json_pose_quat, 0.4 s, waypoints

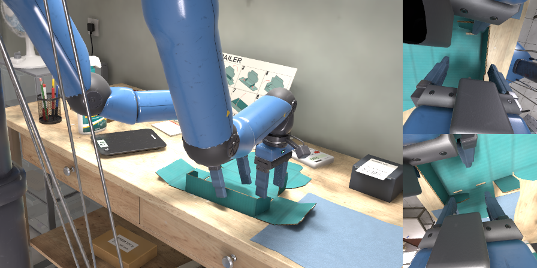R 533 -140 62, 2 0 -100, 100 -2 2, 68. L 493 -56 47, -1 -35 -94, -100 2 0, 94. Base. Camera -356 -647 597, 71 60 -37, 66 -75 5
{"right": {"position": [0.533, -0.140, 0.062], "rotation": [0.006, 0.714, 0.700, 0.008], "gripper": 0.068}, "left": {"position": [0.493, -0.056, 0.047], "rotation": [0.126, 0.689, -0.703, 0.123], "gripper": 0.094}, "base": [0.000, 0.000, 0.000]}

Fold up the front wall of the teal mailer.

{"right": {"position": [0.533, -0.141, 0.056], "rotation": [0.010, 0.714, 0.700, 0.012]}, "left": {"position": [0.500, -0.056, 0.009], "rotation": [0.125, 0.689, -0.703, 0.123]}}
